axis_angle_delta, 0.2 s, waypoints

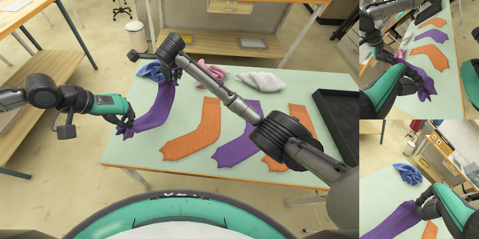R 547 43 955, 0 0 -100, 100 4 0, 0, tips 16 36 124, 21 49 125, 8 50 125, -12 47 122, -28 49 109. L 339 175 954, 0 0 -100, -47 88 0, 0, tips 17 -44 125, 23 -56 126, 9 -53 127, -12 -47 121, -27 -49 110. Base. Head 0 54. Camera 93 0 1370, 54 0 -84, 0 -100 0

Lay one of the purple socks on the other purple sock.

right position: -0.2 -1.3 0.0; thumb: 0.5 4.0 -2.2; index: -0.2 -2.2 -1.1; middle: -0.3 -1.1 -0.6; ring: 0.0 0.0 0.0; little: 0.0 0.1 0.0
left position: -0.1 -1.2 0.0; thumb: 0.4 -4.2 -2.4; index: -0.4 2.2 -1.0; middle: -0.4 1.5 -0.8; ring: 0.0 -0.1 0.1; little: 0.0 0.0 0.0
base: 0.0 0.0 0.0
